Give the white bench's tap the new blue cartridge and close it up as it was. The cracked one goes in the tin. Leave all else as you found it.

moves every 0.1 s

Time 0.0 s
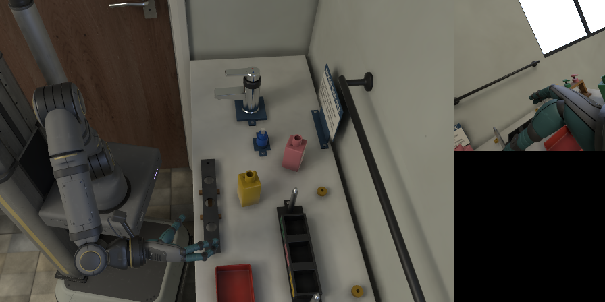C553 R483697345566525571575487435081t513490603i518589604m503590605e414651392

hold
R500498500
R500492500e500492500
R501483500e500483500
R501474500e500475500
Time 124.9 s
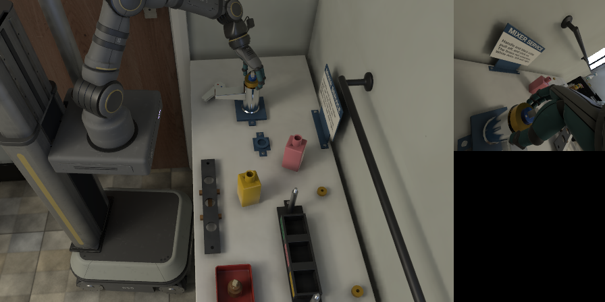C553 R519717483500600500568500427057t513504604i518574605m504574606e436635469

R499500500500434500500
R500500500501440500500
R499500500501446500500
R500499499501451500500
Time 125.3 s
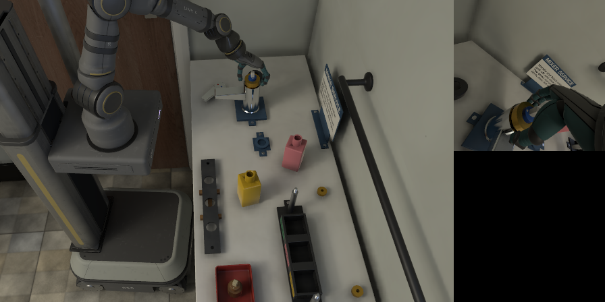C553 R518717484499600500599501490057t513504604i518574605m504574605e432629456

R501499499501456499500
R502498499501460499500
R502499498500462499500
R502498499500460499500
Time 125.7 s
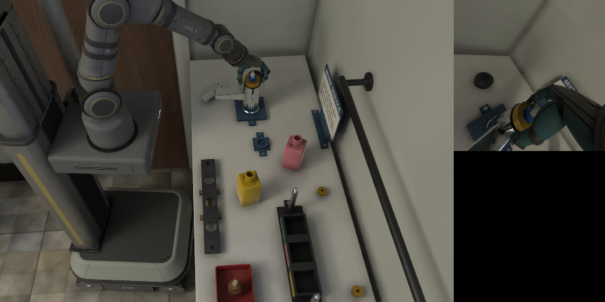C553 R518717483499600499593501538057t513505604i518574605m504574605e434628447

R502498500501456500500
R502498501502452500500
R502498500502446500500
R501498500502440500500
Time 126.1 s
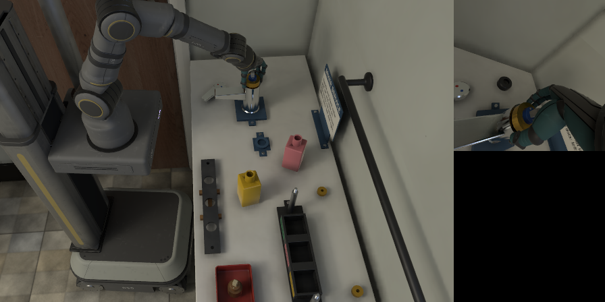C553 R518717483499600499561501580057t513505604i518574605m504574605e442630437

R501498499502435500500
R501499499501433500500
R501500498501433500500
R500501498500434500500
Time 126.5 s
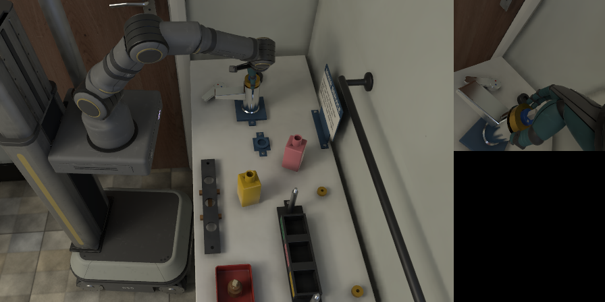C553 R518717484500600500489500599057t513505604i518574605m504574605e457641431

R500501498500434500500
R500501498500434500500
R500500498500434500500
R499500499499435500500
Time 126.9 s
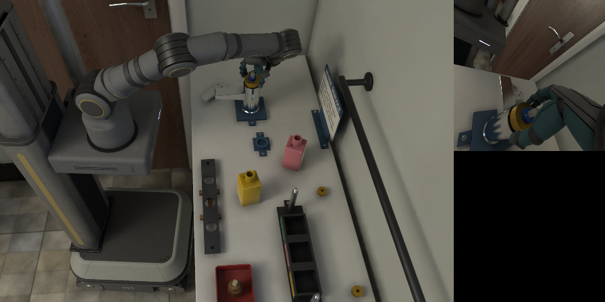C553 R519717483501600501423500563057t513505604i518574605m504574605e471656437

R499499500499443501500
R499499500499453501500
R499499500499469500500
R499499499499483500500
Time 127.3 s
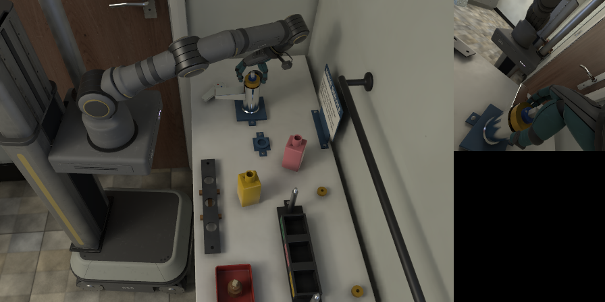C553 R518717483500600500401500510057t513505604i518574605m504574605e475667450

R500499499
R500499499500498500500
hold
hold
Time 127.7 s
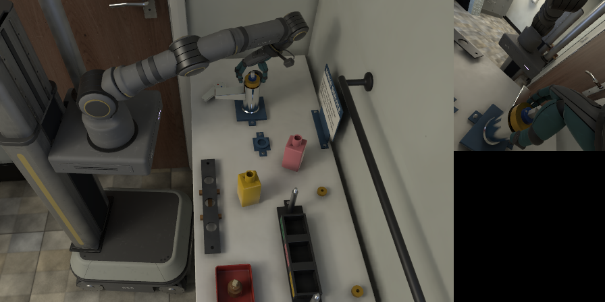C553 R518717483500600500400500504057t513505604i518574605m504574605e475667451

Rt500503500i500498500m500498500
Rt500505500i500495500m500495500
hold
Rt500505500i500495500m500495500
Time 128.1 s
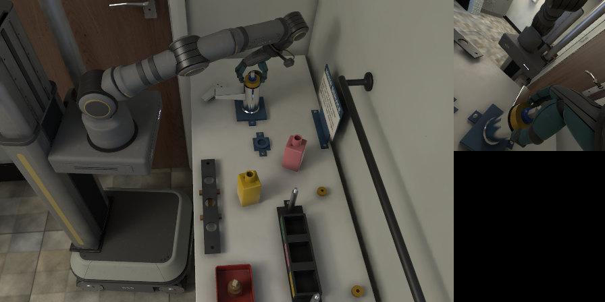C553 R518717483500600500400500504049t513508604i518570605m504570605e475667451

Rt499505500i500495500m500495500
Ri500495500m500495500
Rt500499500i499500500m500495500
Rt500506500i500496500m500498500
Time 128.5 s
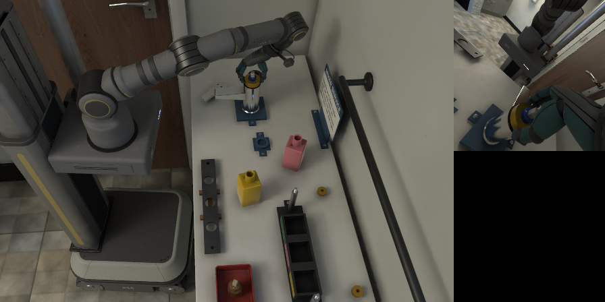C553 R518717483500600500400500505044t513510605i518567605m504566606e475667451

Rt501515498i500491499m500497499
Rt501522496i500486498m500494498
R500500500500501500500
R499500499500510500500t502522496i499485497m500491498
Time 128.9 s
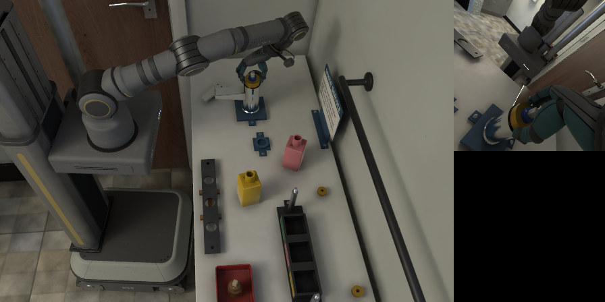C553 R519717483500600500400500505041t512512604i518566606m503566605e475667451

R499500499500523500500t502521496
R500500499500540500500
R500499499500555500500m500493499
R500499499501565500500
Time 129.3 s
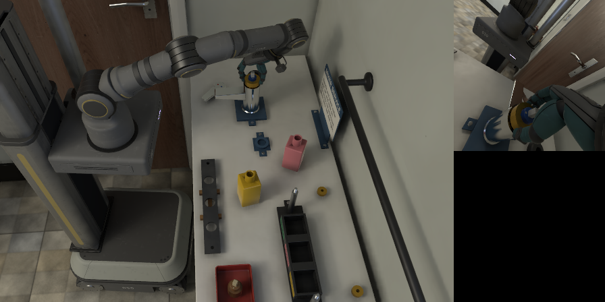C553 R518717483500600499409501542041t512512605i518566605m503565605e473661443

R500499499501570500500
R500499499501571500500e460449471
R500500499501571501500
R500500499501571500500
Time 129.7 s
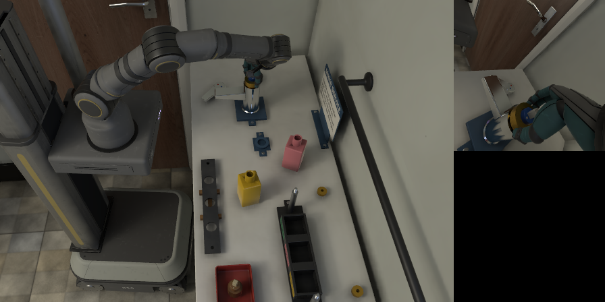C553 R519717484500600500467500594041t512511605i518565605m503565605e462645432

R500500499500571500500
R499500499500571500500
R499500499500570500500
R499500499500562500500t504522496
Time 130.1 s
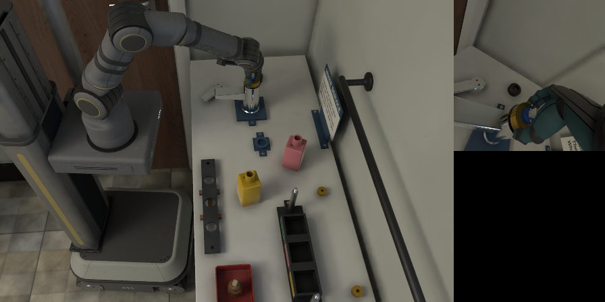C553 R518717483499600499547501588041t511512604i518566605m503565605e445632435

R499500499500552500500
R499500499500544499500
R499500500500540499500
R499500500500538499500
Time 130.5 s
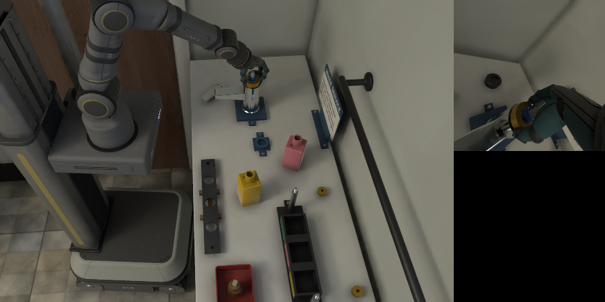C553 R518717483499600500588501548041t513513605i518567605m503566606e436628444

R499500501500537500500
R499500501500537500500
R500500500499543500500
R500500500498553499500m501491498
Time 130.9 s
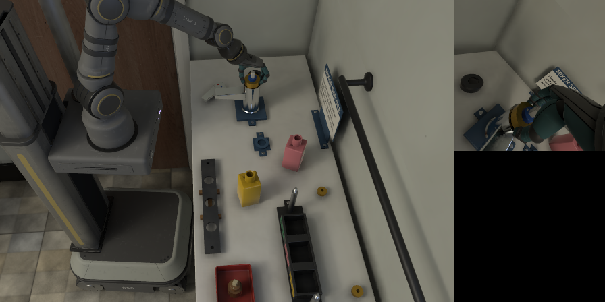C553 R518717483498600502600501505041t512513605i518567605m503567606e432628453

R501499500497562499500
R501499500497567499500
R501499500498564499500
R500500500498555499500
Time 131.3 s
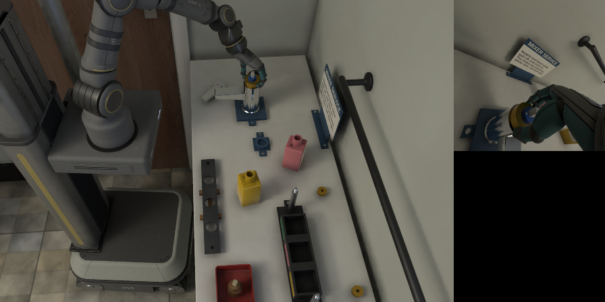C553 R519717484500600501578501438041t512513605i519566605m503566605e434633466

R499499499499547500500
R499499499499542500500
R499499499499540500500
R499500500499539500500
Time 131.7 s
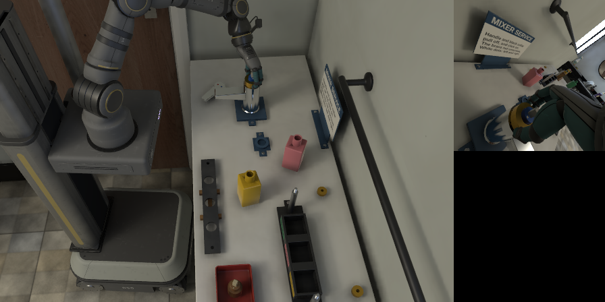C553 R519717483501600500536500407041t512513605i519566605m503566606e440641475

R499500499500539500500t505521496
R499500499500539501500
R499500499500533501500
R500499500500521500500t509521496
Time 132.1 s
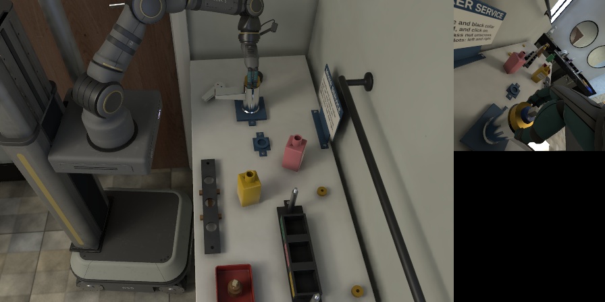C553 R518717483500600500494500400040t508513604i519566605m504565605e448649479

R501499500500511500500
Rt512521496
hold
Rt514521495i497485497
